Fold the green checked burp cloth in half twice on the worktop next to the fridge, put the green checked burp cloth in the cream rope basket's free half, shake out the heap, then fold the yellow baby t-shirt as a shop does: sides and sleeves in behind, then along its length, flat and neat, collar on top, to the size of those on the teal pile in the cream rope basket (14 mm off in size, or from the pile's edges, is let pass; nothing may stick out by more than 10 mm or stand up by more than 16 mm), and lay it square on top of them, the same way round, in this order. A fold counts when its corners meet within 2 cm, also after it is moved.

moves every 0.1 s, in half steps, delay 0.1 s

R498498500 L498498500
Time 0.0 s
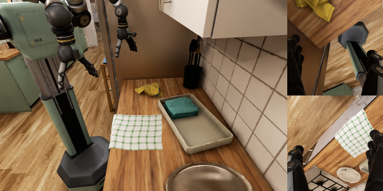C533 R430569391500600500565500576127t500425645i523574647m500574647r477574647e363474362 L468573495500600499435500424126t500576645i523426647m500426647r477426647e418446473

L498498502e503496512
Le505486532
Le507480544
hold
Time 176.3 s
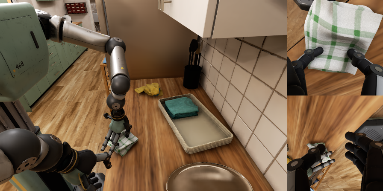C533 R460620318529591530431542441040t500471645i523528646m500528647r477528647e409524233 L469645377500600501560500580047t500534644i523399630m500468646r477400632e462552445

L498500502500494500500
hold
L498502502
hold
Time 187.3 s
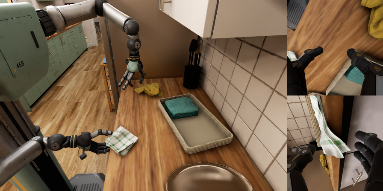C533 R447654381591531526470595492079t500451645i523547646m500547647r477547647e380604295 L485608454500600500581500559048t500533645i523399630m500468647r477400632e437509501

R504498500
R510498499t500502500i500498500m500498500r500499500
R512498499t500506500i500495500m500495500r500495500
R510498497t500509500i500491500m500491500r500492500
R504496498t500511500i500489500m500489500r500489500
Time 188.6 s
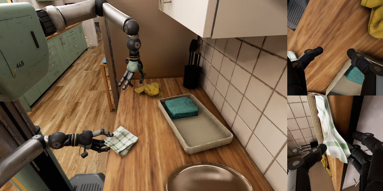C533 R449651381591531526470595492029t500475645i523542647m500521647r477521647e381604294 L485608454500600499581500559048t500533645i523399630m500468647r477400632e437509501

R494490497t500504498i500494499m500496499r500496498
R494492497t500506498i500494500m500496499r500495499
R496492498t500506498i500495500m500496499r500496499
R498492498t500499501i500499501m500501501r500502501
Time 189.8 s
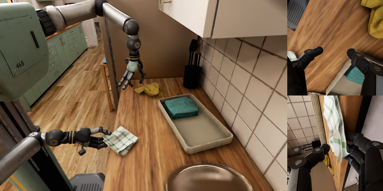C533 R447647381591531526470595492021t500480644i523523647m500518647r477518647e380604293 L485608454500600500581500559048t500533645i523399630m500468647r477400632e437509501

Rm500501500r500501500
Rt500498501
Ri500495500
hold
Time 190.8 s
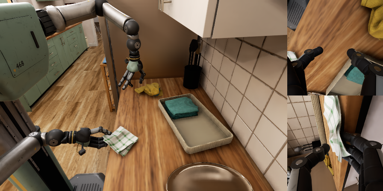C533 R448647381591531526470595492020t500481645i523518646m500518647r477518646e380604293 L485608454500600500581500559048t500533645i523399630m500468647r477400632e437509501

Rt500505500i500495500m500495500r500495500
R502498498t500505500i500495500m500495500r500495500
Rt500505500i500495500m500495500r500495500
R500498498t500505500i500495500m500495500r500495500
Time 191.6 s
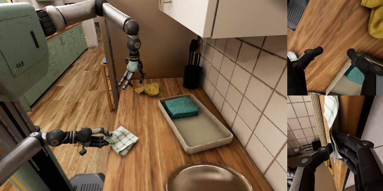C533 R448647381591531526470595492002t500490646i523507647m500509648r477506647e380604293 L485608454500600500581500559048t500533645i523399630m500468647r477400632e437509501

Rt500502499i500494500m500496499r500495500
Rt500506497i500498499m500494497r500498499
Rt500510496i500497498m500491497r500497498
Rt500514494i500496497m500490496r500496497
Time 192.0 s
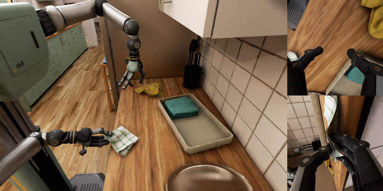C533 R449647381591531526470595492002t500490647i523503647m500509649r477502647e380604293 L485608454500600500581500559048t500533645i523399630m500468647r477400632e437509501

Rt500514494r500496498
hold
hold
L497498492500498500500
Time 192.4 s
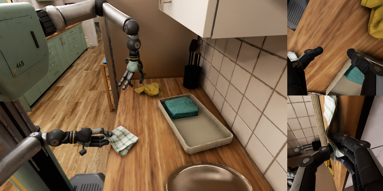C533 R448647381591531526470595492001t500491646i523502646m500510649r477500645e380604293 L485608454500600500581500559048t500533645i523399630m500468647r477400632e437509501

L498498486500494498500
L498498478500490498500
L497498470498486500500
L498498460496482500500
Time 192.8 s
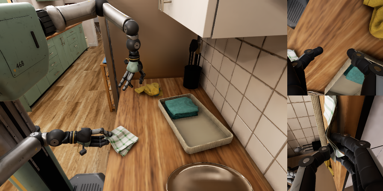C533 R448647381591531526470595492001t500491646i523502646m500510649r477500645e380604293 L485608451501600499578500563048t500533645i523399630m500468647r477400632e438509500

L499498452496478498500
L499498450498476498500
L496500448496474498500e522498478
L496500444496472498500e520498482
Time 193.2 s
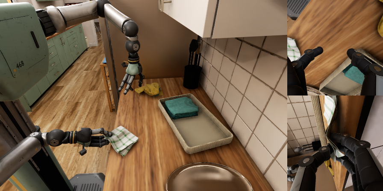C533 R448647381591531526470595492001t500491646i523502646m500510649r477500645e380604293 L485608442501600497567501574048t500533645i523399630m500468647r477400632e442510497

L496498446496472496500
L496500448496474498500
L496502448496474498500
L494502448496474498500
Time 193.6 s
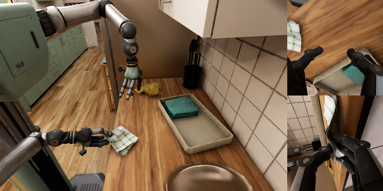C533 R448647381591531526470595492001t500491646i523502646m500510649r477500645e380604292 L485608430504600494551503586048t500533645i523399630m500468647r477400632e446511492

L494500446496474498500
L494502448496472498500
L495502450494474497500
L493502451494474499500
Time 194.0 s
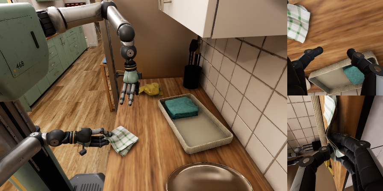C533 R449647381591531526470595492001t500491646i523502646m500510649r477500645e380604292 L485609419506599492532506595048t500533645i523399630m500468647r477400632e451513487

R498498500 L493502451496474498500e521504472
L494502448496474498500e523504467
L494504448496472498500e522508465
L493504451496472498500
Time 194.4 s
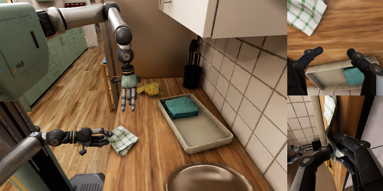C533 R448647381591531526470595492001t500491646i523502646m500510649r477500645e380604293 L484610408509599489513509599048t500533645i523399630m500468647r477400632e455514481

L491504453496474498500
L493504452496474496500
L493504452496474496500
L491504453496474498500
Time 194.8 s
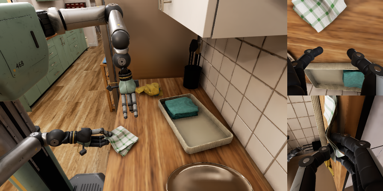C533 R449647381591531526470595492001t500491646i523502646m500510649r477500645e380604293 L483611398513598488493513599048t500533645i523399630m500468647r477400632e459517473

L493504452494472499500
L493506452494474499500
L491508451494474499500
L487508453492476499500e512512466
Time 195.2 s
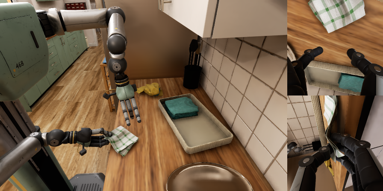C533 R449647381591531526470595492001t500491646i523502646m500510649r477500645e380604293 L481613387516598487473517595048t500533645i523399630m500468647r477400632e463520465

L485510453490476499500e508514467
Re504500500 L483512454492476499500e510518465
L481516452492476499500
L481520452492476501500
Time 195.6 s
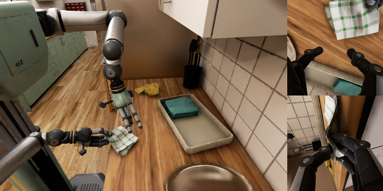C533 R448647381591531526470595492001t500491646i523502646m500510649r477500645e381603293 L479615377519597485456523587048t500533645i523399630m500468647r477400632e466523457

L483520452490476499500
L481524454490476499500
L479528458490476499500
L482530460492476499500
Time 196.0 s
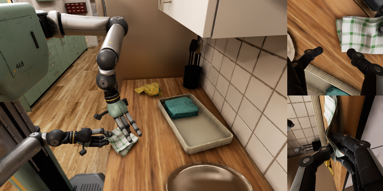C533 R449647381591531526470595492001t500491646i523502646m500510649r477500645e381604293 L475620367522596482441528576048t500533645i523399630m500468647r477400632e467530449

L482532462492476499500
L484534464492476499500e498530466
L489534471492480501500
L491536477494488501500
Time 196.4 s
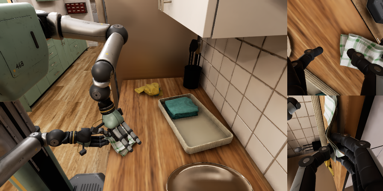C533 R449647381591531526470595492001t500491646i523502646m500510649r477500645e381604293 L472627358526595480428533562048t500533645i523399630m500468647r477400632e467537441

L492536485
L495530490
L498520496500500498500
hold
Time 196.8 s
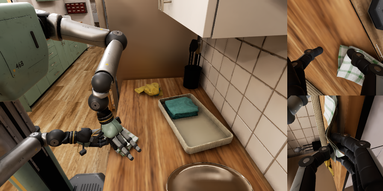C533 R449647381591531526470595492001t500491646i523502646m500510649r477500645e381604293 L471635354527594479425534557048t500533645i523399630m500468647r477400632e465543437

hold
L498498500
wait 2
L498502502
L498508502
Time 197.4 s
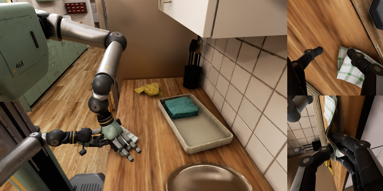C533 R449647381591531526470595492001t500491646i523502646m500510649r477500645e381604293 L471636354527594479425534557048t500533645i523399630m500468647r477400632e465544437

L498512504
L498512504
L498512504
L498510502
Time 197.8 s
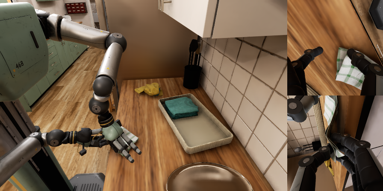C533 R449647381591531526470595492001t500491646i523502646m500510649r477500645e381604293 L471639354527594479425534557048t500533645i523399630m500468647r477400632e465546437

L498508502
L498506502
hold
hold
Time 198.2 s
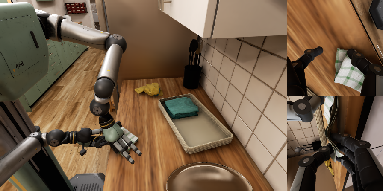C533 R449647381591531526470595492001t500491646i523502646m500510649r477500645e381604293 L471641355527594480425534557048t500533645i523399630m500468647r477400632e464547438

hold
L498500500
L500506500
L500510500
L500510500
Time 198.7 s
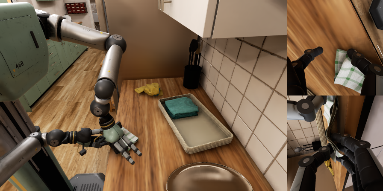C533 R449647381591531526470595492001t500491646i523502646m500510649r477500645e381604293 L471642355527594480425534557048t500533645i523399630m500468647r477400632e464547438

L500508500
hold
Lt500501500
L500504500
